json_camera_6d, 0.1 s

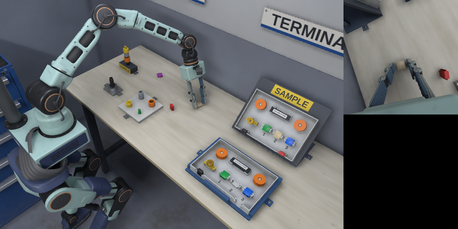R 126 -63 1330, 22 87 43, -81 41 -41, 42. Base. Camera 905, -1 -72 -69
{"arm": {"position": [0.126, -0.063, 1.330], "rotation": [0.540, 0.260, -0.801, -0.812, 0.414, -0.413], "gripper": 0.042}, "base": [0.000, 0.000, 0.000]}

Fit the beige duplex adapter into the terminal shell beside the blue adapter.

{"arm": {"position": [0.126, -0.063, 1.330], "rotation": [0.540, 0.260, -0.801, -0.812, 0.414, -0.412], "gripper": 0.002}, "base": [0.000, 0.000, 0.000]}
